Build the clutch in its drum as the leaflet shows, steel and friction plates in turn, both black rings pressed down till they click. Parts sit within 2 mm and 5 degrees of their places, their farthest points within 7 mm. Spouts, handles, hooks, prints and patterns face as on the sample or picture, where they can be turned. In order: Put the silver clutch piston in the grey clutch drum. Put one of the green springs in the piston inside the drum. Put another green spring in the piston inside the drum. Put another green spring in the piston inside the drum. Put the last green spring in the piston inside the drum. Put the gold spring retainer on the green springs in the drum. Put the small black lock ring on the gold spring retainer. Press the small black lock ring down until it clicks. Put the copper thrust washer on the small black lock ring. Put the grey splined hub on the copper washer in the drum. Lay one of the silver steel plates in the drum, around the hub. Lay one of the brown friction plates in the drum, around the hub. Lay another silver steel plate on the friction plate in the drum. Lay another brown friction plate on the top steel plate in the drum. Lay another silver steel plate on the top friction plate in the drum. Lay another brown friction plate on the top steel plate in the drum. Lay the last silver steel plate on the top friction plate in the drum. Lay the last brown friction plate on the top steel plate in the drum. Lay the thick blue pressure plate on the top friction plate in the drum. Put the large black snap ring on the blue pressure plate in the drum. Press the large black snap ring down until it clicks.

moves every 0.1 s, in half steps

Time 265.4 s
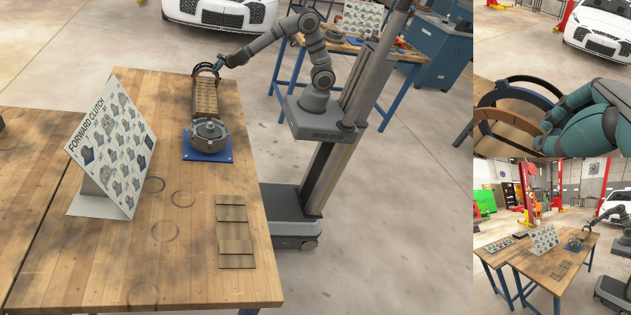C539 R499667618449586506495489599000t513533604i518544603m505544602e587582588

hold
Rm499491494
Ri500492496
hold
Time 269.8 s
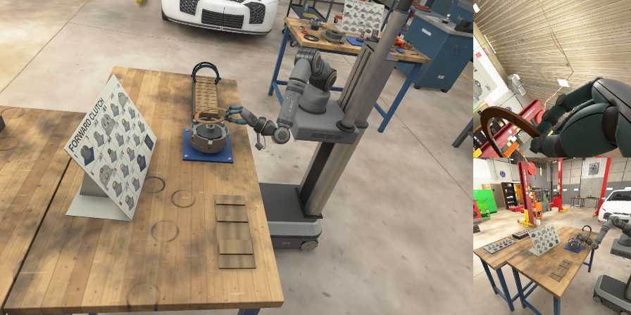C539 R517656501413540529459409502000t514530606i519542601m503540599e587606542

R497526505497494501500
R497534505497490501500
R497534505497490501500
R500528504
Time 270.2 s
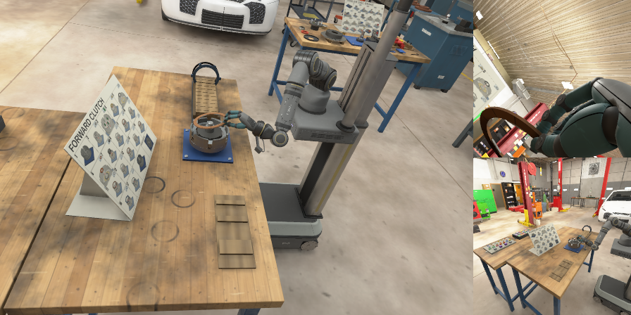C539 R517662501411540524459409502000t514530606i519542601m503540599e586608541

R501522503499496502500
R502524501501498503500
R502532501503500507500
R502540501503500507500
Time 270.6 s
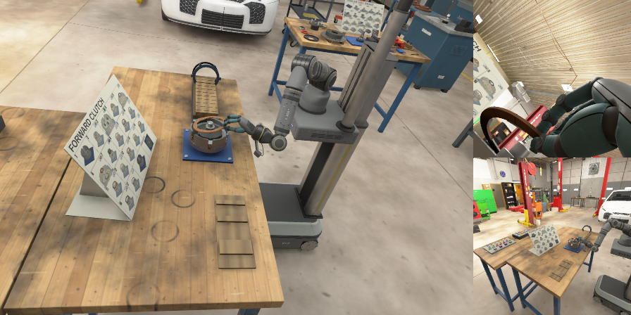C539 R517667501410538523461408500000t514530606i519542601m503540599e585611540

R502542501503500507500
R502538501
R502532501501500503500
R502524501
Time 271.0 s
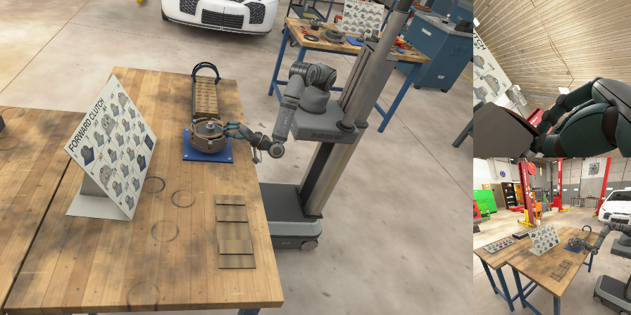C539 R517674501409535523464407500000t514531605i519542601m503540599e584618537

R502514501
R500510504m501498500
Rt500512496m501497500
Rm501495500
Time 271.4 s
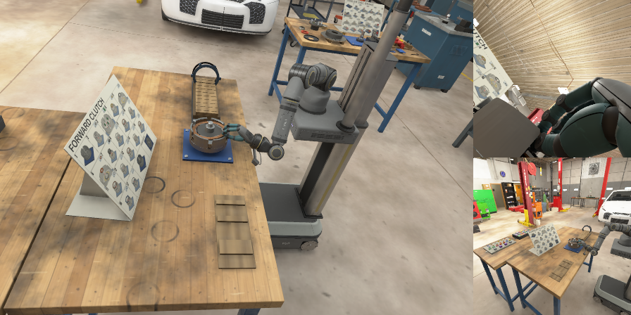C539 R517675500409535524464407500000t515531606i519542601m504541600e584620536

hold
Rt500510497i499495498m500495498
R501498503t500504499i500499499m499499498
R504498500t499500500i500501500m499501499
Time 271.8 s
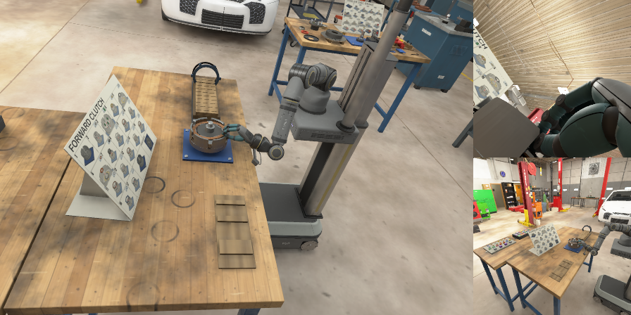C539 R517675501409535524464407500000t516529606i519542601m505540601e584620536

R508498498t499499499i500502500m499502499e497502501
R514500497i500502500m500503500
R516500496t500498499i500503500m500503500
R517498494t500498500
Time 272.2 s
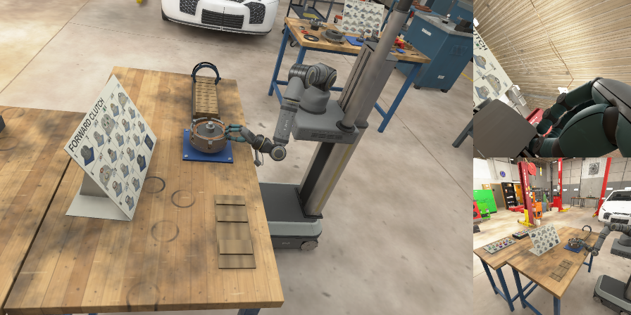C539 R520675500409535524464407499004t515527605i519544601m504544601e584620536

R521496492i500501500m500500501
R524494491498502499500t500499500i500499500
R528484489494506494500t499499500i500502503m500503503
R527472486490514489500t498500500i501504504m501506503e527476490
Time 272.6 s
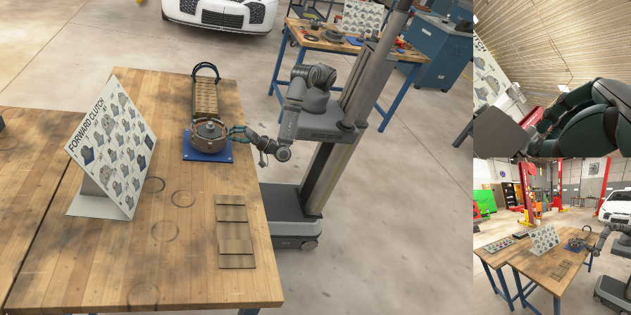C539 R524674498411537525462408502007t515526605i520546603m504545603e586619535

R523458488485522482500i501505503m501506503e536462491
R517448491480526474500t499501499m501505501e533454499
R504436498479524469500t499501499i500502500m500503501
R489428503478520466500i500502501
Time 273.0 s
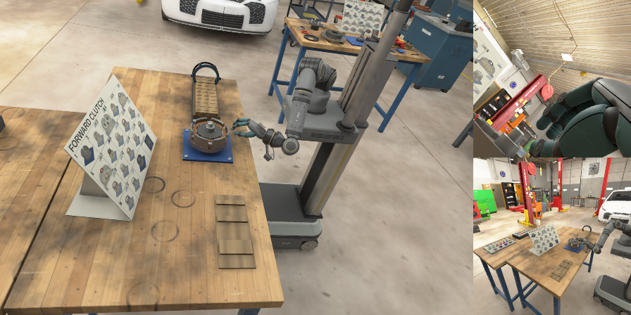C539 R527665496422554532450416519011t513527604i520550605m505551605e591611535

R470418519478514463500
R456414534479508462500
R451420566476508467500
R455436592473512475500
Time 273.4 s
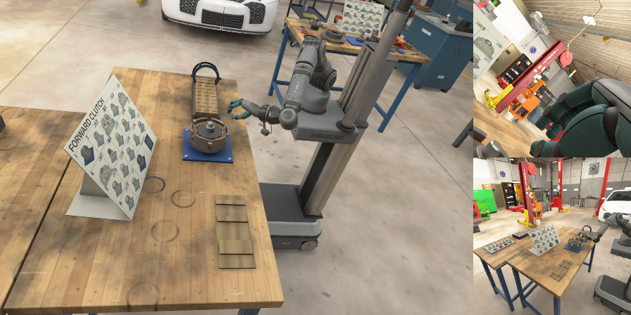C539 R521652504438573527435432533011t513527604i520552606m505551605e590597547

R462458615473520486500
R469478626475524495500
R476490630477526500500
R478494631477526503500
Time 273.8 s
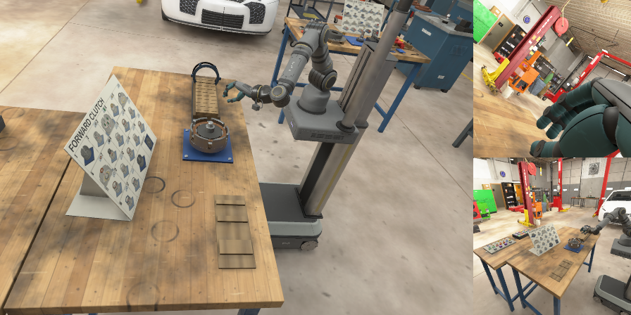C539 R516648525444579523438441552011t513527604i520552606m505551605e592586560

R479494634477526503500
R479494634478526501500
R479494634478524501500
R478494631477524500500
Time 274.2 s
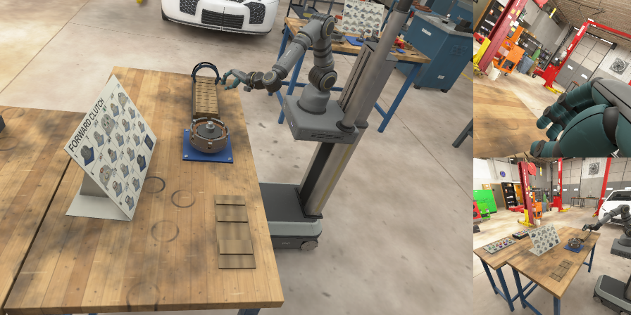C539 R512647549446582520448449569011t513527604i520552606m505551605e597580570

R478494631476526502500
R478494631476526502500
R478494631477526503500
R479494634478526501500
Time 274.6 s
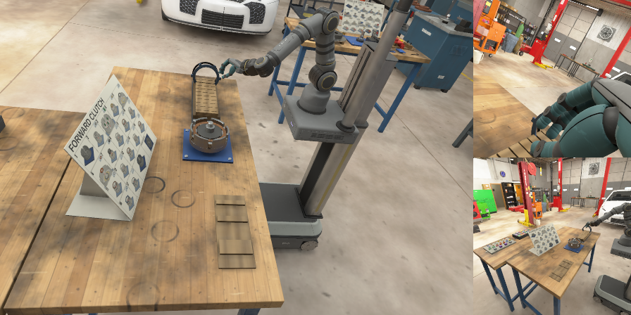C539 R509646572447583516461459583011t513527604i520552606m505551605e602576577

R478494631478526501500
R478494631478524501500
R478494631477524503500
R480494632477524503500
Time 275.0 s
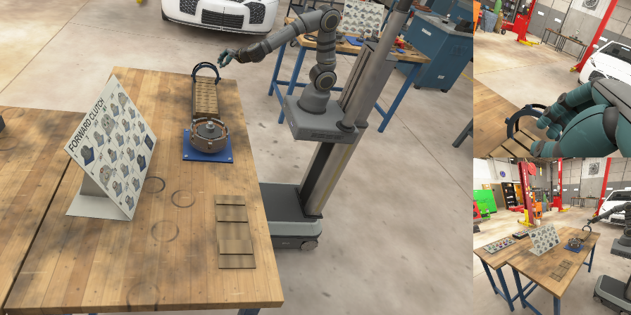C539 R505645595449585512475471593011t513527604i520552606m505551605e604575582

R480494632477526503500
R479498629477524503500
R479512625477524503500
R481532614480522502500
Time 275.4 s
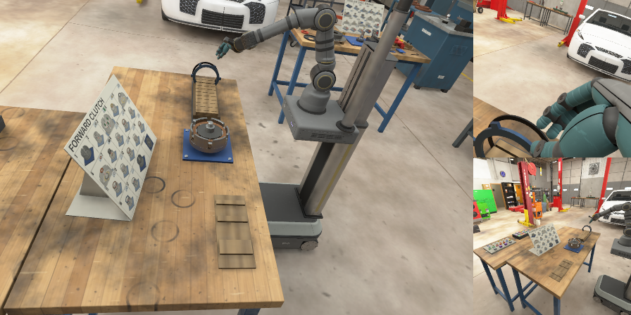C539 R502646618449586508490485598011t513527604i520552606m505551605e602576586

R486562582486516501500e452518525
R492584544
R495578516
R499558502
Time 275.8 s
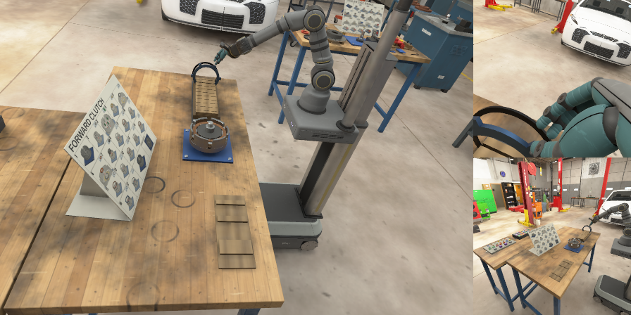C539 R500659626449586507495490599011t513527604i520552606m505551605e593579590

R500530500
hold
hold
hold
R495506501t500498500i500502499m500502500
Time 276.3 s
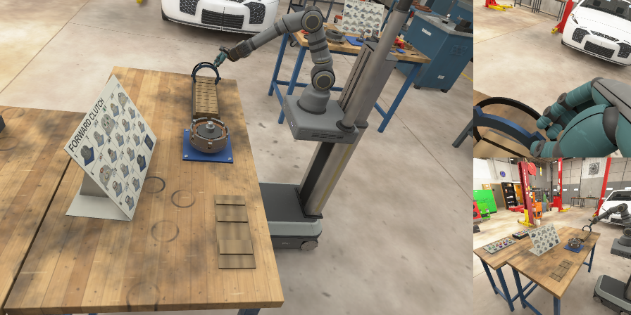C539 R501662626449586507495489599011t513527604i520552606m505551605e591580590

R490516501500502500500
R485522502t500499500i500501500
R486524501
R489516503
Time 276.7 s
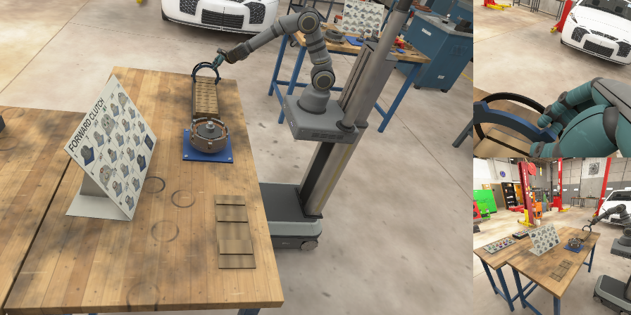C539 R498665627449586507496489599014t513526604i520553605m505553605e588582590

hold
hold
hold
Rt501506500i498496500m498495500
Rt501509499i498495499
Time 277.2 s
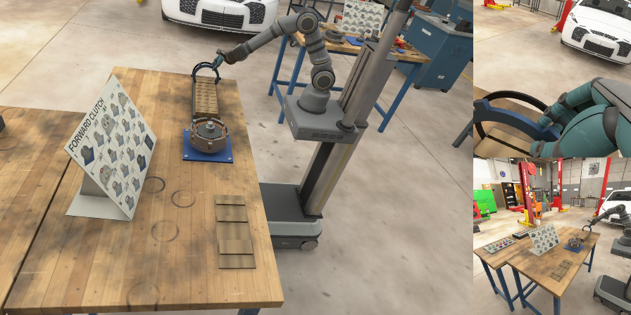C539 R498666627449586507496489599010t513528604i519551606m504551605e587583590

Rt501509499i498494499m499494500
Rt501508498i499493498m500494498
Rt501508498i499494498m500494498
Rt501511497i499493498m500492497
Rt500511497i499493498
Rt500512497m501492497
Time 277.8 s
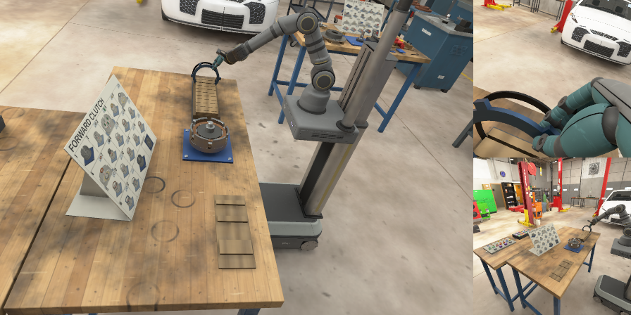C539 R498666627449586507496489599001t513532605i518547605m503547605e587583590

R500500500t500514495i499491496m501491495
Rt501517493i499491496
hold
hold
R499488502
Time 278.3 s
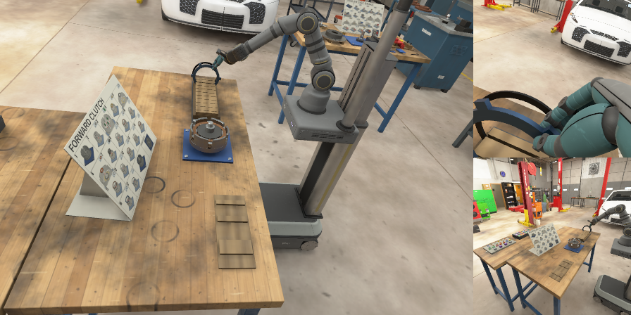C539 R498666627449586507496489599001t513533604i517546605m503546605e587583590

R498472503
R498446503
R497426501500500496500
R491422495499500483500
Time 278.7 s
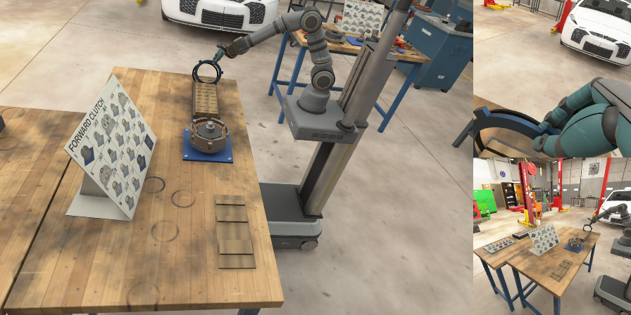C539 R498657627450587507496489599001t512533605i517546605m503546605e591581590

R481430489497498470500
R474438485494498459500
R472442481494496455500
R471442474495494453500
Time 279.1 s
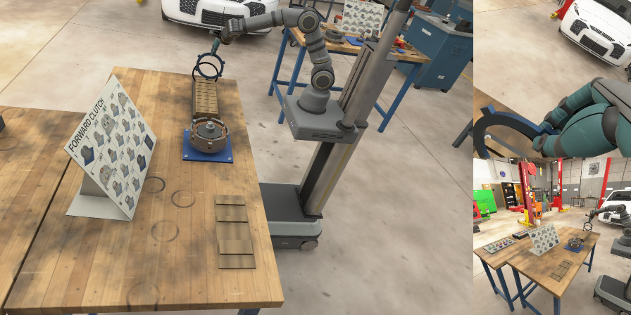C539 R494646624473596504492494600001t513532605i517546605m503545604e588582592

R473442463496490456500
R477446440499484462500t500508498i501494498
R486452415501476470500t500512495i500491496m501494497
R495464390505468484500t501517493m500495498
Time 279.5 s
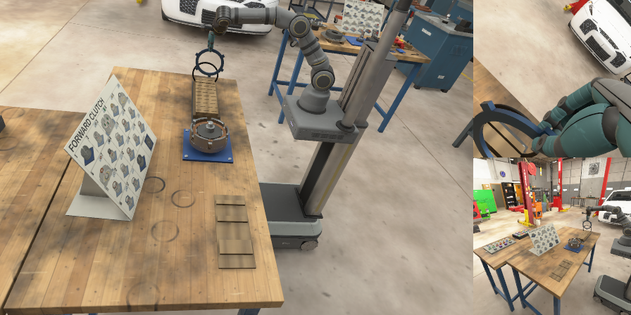C539 R491637612495600502481498598001t513531605i518545604m504544604e580588590

R504476377507462497500t501519492i500491496m500496498
R510484369509460505500i500491496m500496498
R512488367508460510500t500519492m501497498e537472473
R513490368507460509500
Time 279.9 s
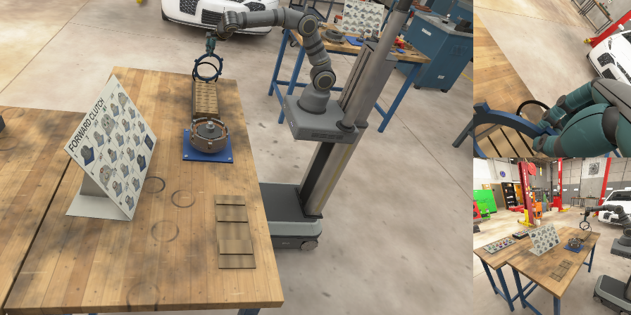C539 R492635589492600505458492590001t513532604i519545604m504547605e585584584

R512490370507460509500
R510490369507460509500
R510488369507460509500
R510490369507460509500
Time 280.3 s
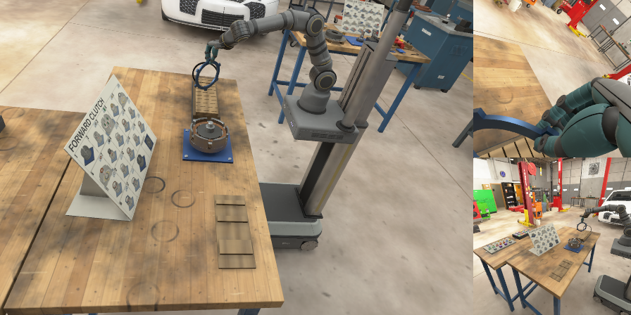C539 R494633565485599507437485577001t512533604i519545604m504548605e589582579

R510488369507458509500
R512490370507460509500
R512488370508460507500
R512490370507460509500
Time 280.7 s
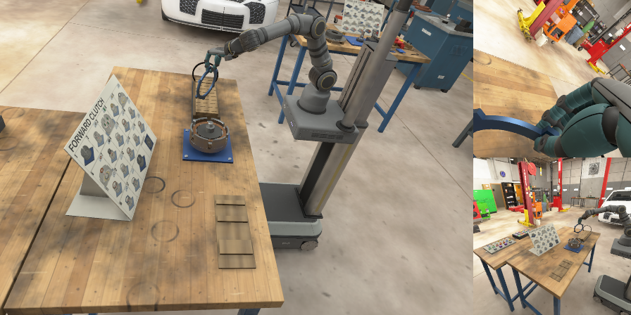C539 R495632542479597507421479558001t512533604i519545604m504548605e590582574

R509490371507460509500
R509490371507460509500
R510492373507460509500
R509510391509466512500e487522467
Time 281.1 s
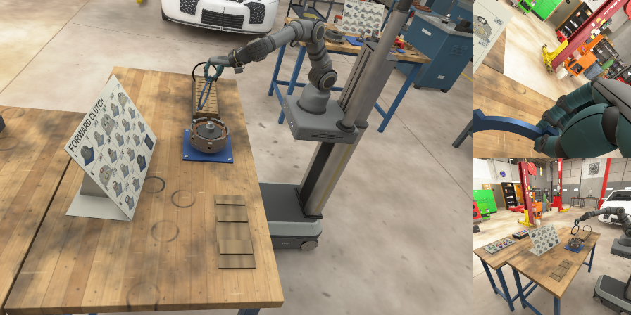C539 R496631518472596506411472536001t511533604i519545604m504548605e588585567

R505530417510472518500
R503544453509484520500
R500540481507492516500
R501524498
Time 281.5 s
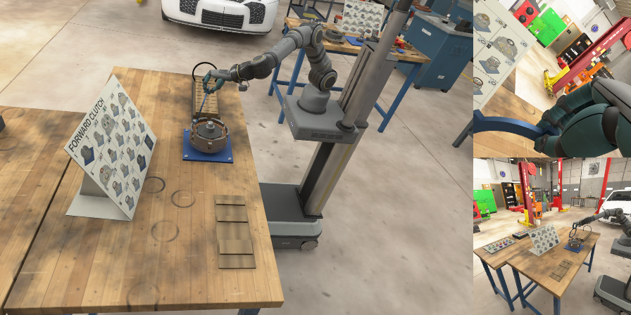C539 R496638509462592508411461525001t511533604i520545604m504548605e587588562

hold
hold
hold
hold
hold
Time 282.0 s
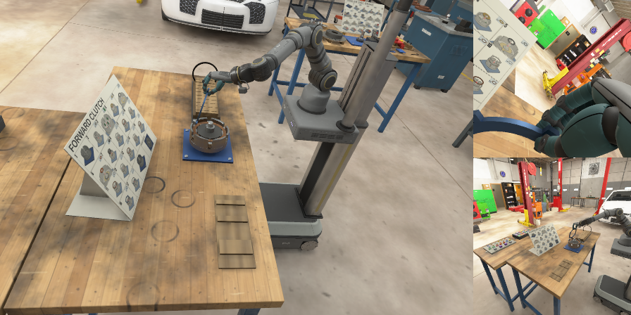C539 R496639510461592508412461525001t511533604i520545604m504548605e587589562

R500496504
hold
R500496504501500503500
hold
hold
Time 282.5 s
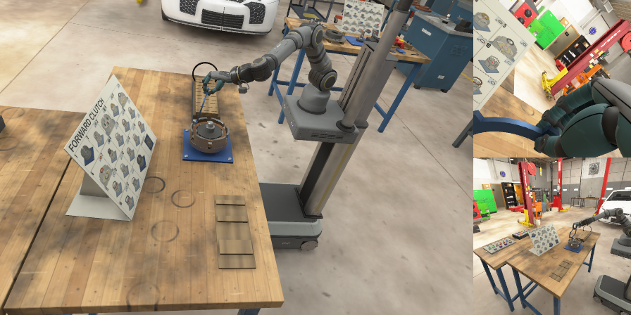C539 R496638510461592508412460525001t511533604i520545604m504548605e587588562

R501498503500500500500
hold
R501498503500502500500
R499500502497506501500
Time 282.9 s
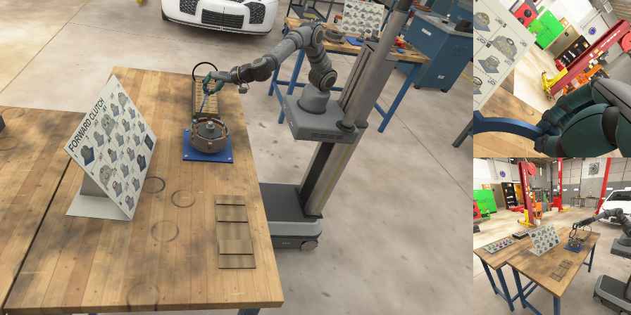C539 R496639510461592509412460525001t511533604i520545604m504548605e587588562

R499504502496516502500
R500508500494526506500
R500512500493532508500
R500512500490536508500
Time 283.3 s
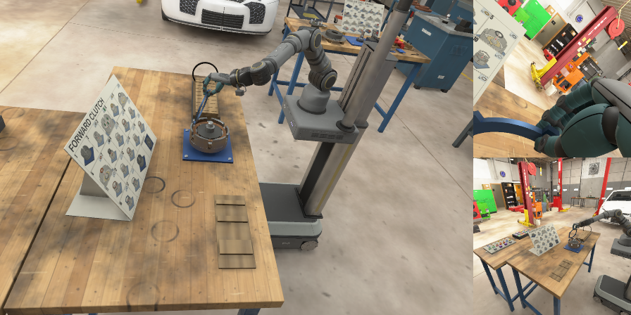C539 R496640510460591511417459538001t511533604i520545604m504548605e585592558

R499512502491532507500
R500508500492526505500
hold
R501498503499508502500
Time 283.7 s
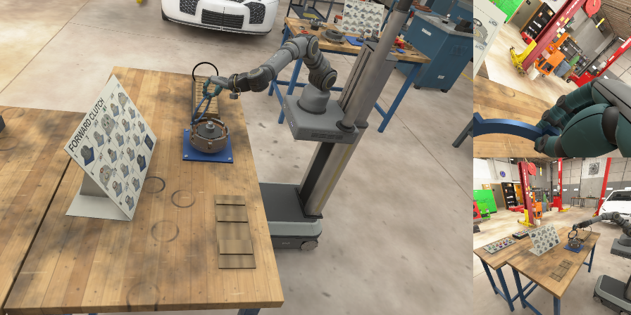C539 R496642509459590514426458553001t511533604i520545604m504548605e583597553

hold
hold
hold
R501498503501500503500
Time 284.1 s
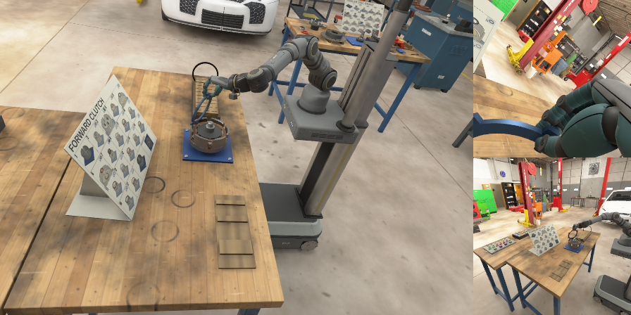C539 R496642510459590514427458554001t511533604i520545604m504548605e583597553

R501498503500500504500
R501498503499500506500
R501498503
R499504502
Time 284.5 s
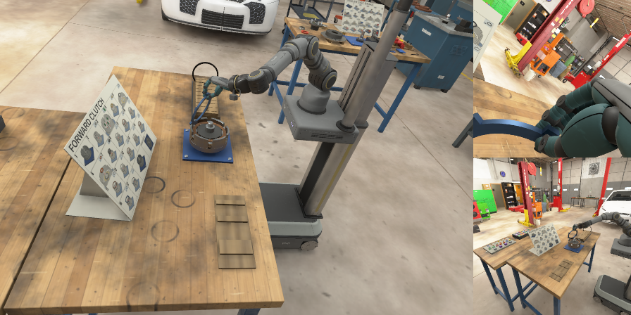C539 R496642510456589514428456554001t511533604i520545604m504548605e584597553

R502510501501500503500
R507516500503500507500
R516516496506500513500
R527516490510500522500
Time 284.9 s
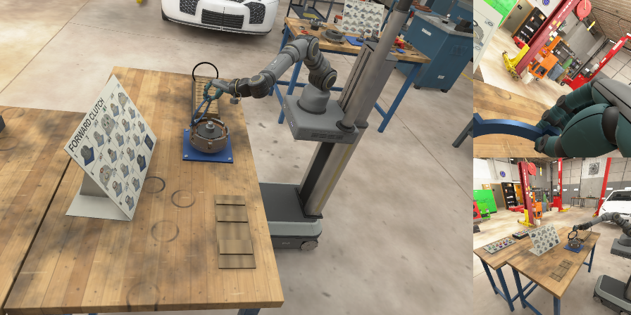C539 R497645509453587515430453553001t511533604i520545604m504548605e584597552

R539518486514500532500
R544524484515500537500
R544528484518500541500
R542532483517500542500
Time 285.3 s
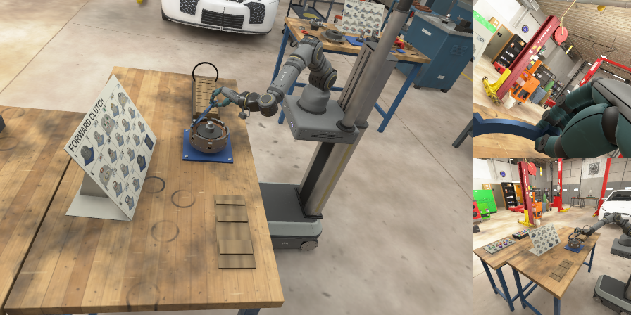C539 R504648506436574523442435548001t511533604i520545604m504548605e588599547

R540536484518500543500
R539542486518500541500
R536546486518502541500
R533550487518502541500
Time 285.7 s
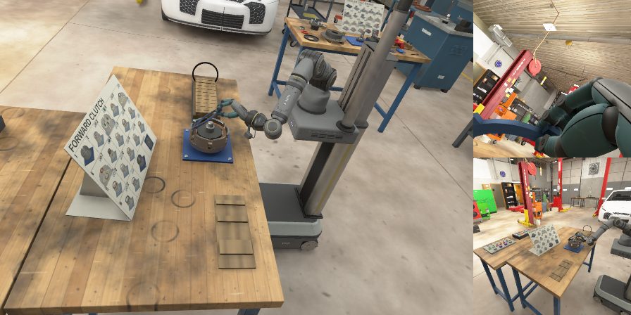C539 R510655503420552530461417539001t511533604i520545604m504548605e590608538

R530552488517500538500e500582461
R526550492513500529500
R520548493506500517500
R516546496502500508500
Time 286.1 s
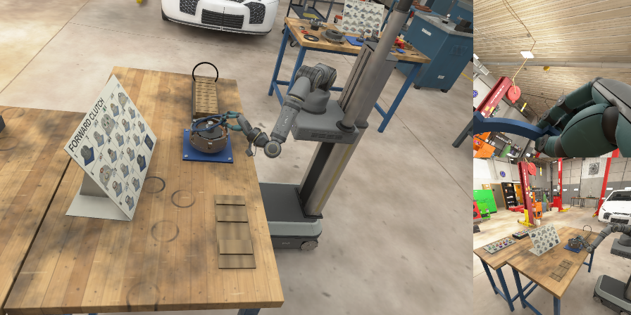C539 R515663501412533534478408532001t511533604i520545604m504548605e590621532

R514546497501500503500
R510542499
R507536500
R504530500
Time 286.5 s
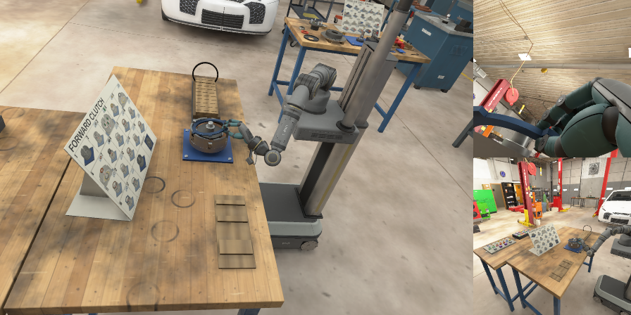C539 R517671500411531534479407532001t511533604i519545604m504548605e590628530

R503524499
hold
hold
R499500502
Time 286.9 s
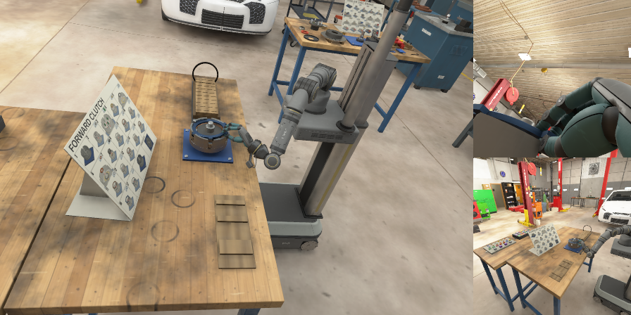C539 R518674500411531534479407532001t511532604i519544604m504548605e591630529

R499500502
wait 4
R497500501
hold
hold
hold
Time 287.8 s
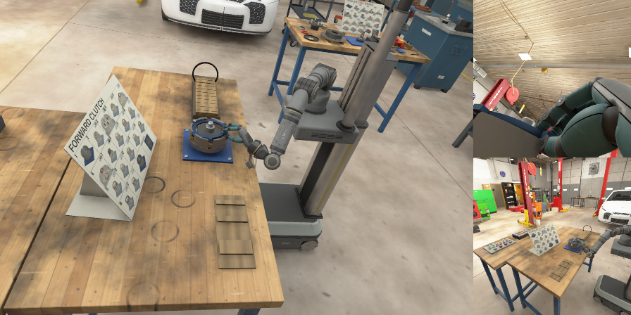C539 R518675500411531534479407532001t511532604i519544604m504548605e591631529

R500500500t501510497i499496499m500497499
R503500499t501500500i500499500m500499500
R508500498t500499500i500501500m500501500
R512498495t500499500i500502500m500502500
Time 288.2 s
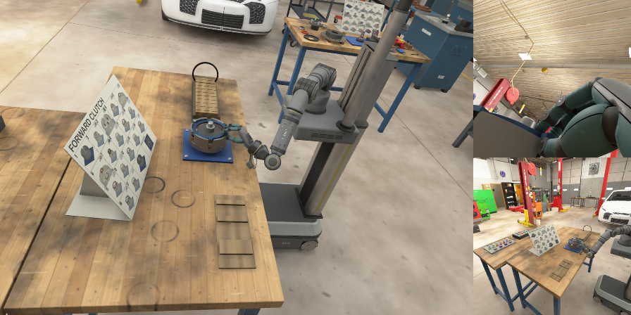C539 R519675500411532534479407532004t510529605i519545604m504548605e591631529

R516498493t501499499i500503500m500503500e516498493
R518498492t501499499i500504500m500504500e522498490
R521496492t501498499e523498488
R524492491501500498500m500501500e522492490
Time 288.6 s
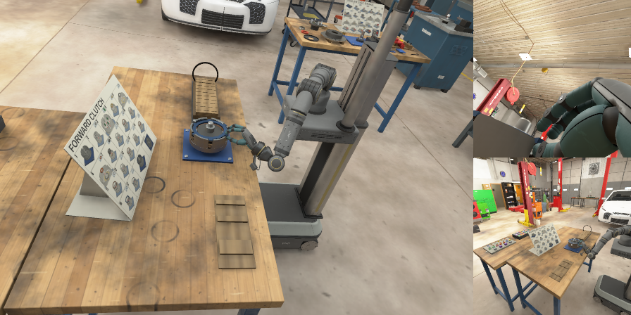C539 R522675498411532534479408532011t510526604i519548604m504552605e594631528

R526484492503498490500e526470492
R527474493507498481500t501499500i500501500
R523462493509496468500t502499500i501503501m501501500
R515454498509496461500
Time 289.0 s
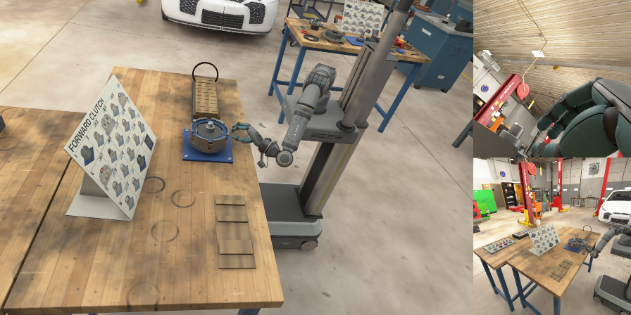C539 R527670496416542534466410527013t512526604i520550604m504552605e598622527

R503444502506494455500i500503501
R490436508502494454500
R474422517493496456500
R458416531486500457500i500501500
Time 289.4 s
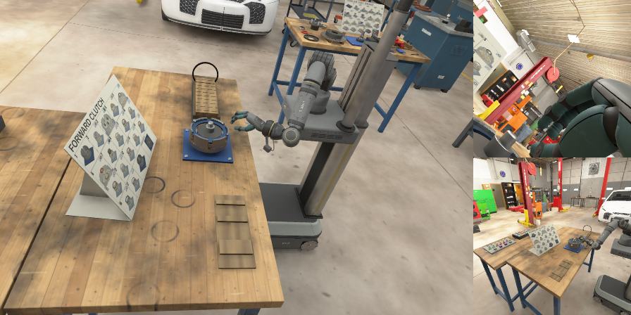C539 R525659497429563531442423526014t512526604i519552605m505553605e598604535

R448418555481508461500
R447430580479514464500
R452452604479520473500
R459472620481524482500
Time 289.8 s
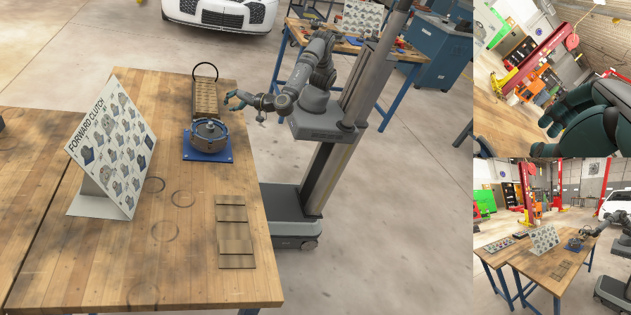C539 R517649512446580527431440541014t512526604i520553605m505553605e596590549

R464484627483526485500
R467488629484528488500
R467490629484528488500
R467490629484528488500
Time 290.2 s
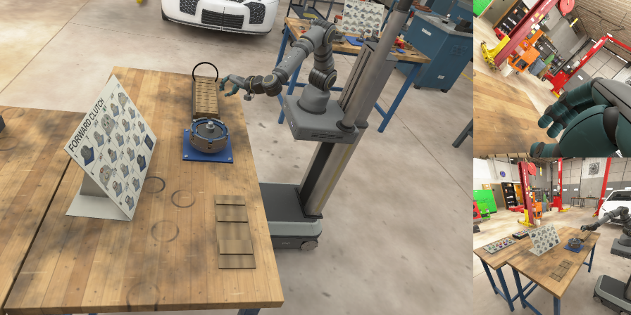C539 R512647535457586526435450558014t512526604i520553605m505553605e597583560

R466490631484528488500
R466490631484528488500
R466490631484528488500
R467492629484528488500
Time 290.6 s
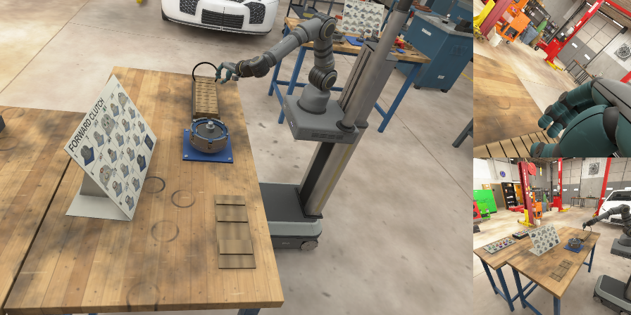C539 R506645558468592524443461573014t512526604i520553605m505553605e597580568

R467490629484528488500
R467492629484528488500
R466490631484528488500
R466490631484526488500
